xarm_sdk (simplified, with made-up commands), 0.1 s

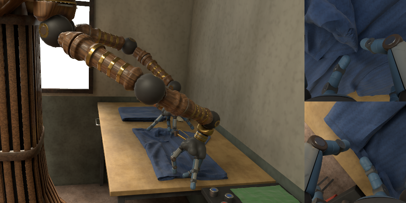R 627 -328 833, -42 0 -91, 91 -1 -42, 35, tips 0 -28 179, 146 0 157, 0 27 178, -142 0 161. L 733 166 841, 0 0 -100, 0 100 0, 36, tips 0 28 179, 144 0 159, 0 -28 179, -145 0 157. Base. Camera 177 -1440 1484, 25 93 -26, 97 -24 7
right.set_servo_cartesian([627.3, -328.4, 832.9, -155.2, -0.1, 89.5])
right.set_gripper_position(154)
right.move_thumb(0.0, -27.7, 178.6)
right.move_index(145.6, 0.0, 157.2)
right.move_middle(0.3, 27.2, 178.4)
right.move_ring(-142.4, 0.0, 160.8)
left.set_servo_cartesian([733.4, 166.3, 841.0, 179.8, 0.1, 179.9])
left.set_gripper_position(156)
left.move_thumb(0.0, 27.7, 179.1)
left.move_index(144.1, 0.0, 159.4)
left.move_middle(0.2, -27.7, 179.1)
left.move_ring(-145.2, 0.0, 157.5)
base.move(0.0, 0.0, 0.0)

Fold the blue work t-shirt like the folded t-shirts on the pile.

right.set_servo_cartesian([636.4, -328.5, 838.2, -155.2, 0.0, 89.5])
right.move_thumb(0.0, -27.7, 178.4)
right.move_index(145.5, 0.0, 157.7)
right.move_middle(0.0, 28.2, 178.5)
right.move_ring(-146.7, 0.0, 157.0)
left.set_servo_cartesian([739.1, 165.5, 851.0, 179.8, 0.1, 179.8])
left.set_gripper_position(155)
left.move_thumb(0.0, 27.9, 178.7)
left.move_index(146.7, 0.0, 157.0)
left.move_middle(0.2, -28.0, 178.7)
left.move_ring(-145.6, 0.0, 157.1)
base.move(-0.1, 0.0, 0.0)
